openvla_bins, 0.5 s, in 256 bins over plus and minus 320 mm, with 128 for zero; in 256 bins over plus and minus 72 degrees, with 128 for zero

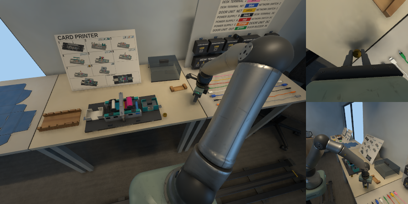R 278 -22 838, 0 63 78, 51 -67 54, 25. Base. Head -11 50. Camera 671, 0 -64 -77

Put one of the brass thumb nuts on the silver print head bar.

77 120 117 127 87 78 0 128 128 128 128 128
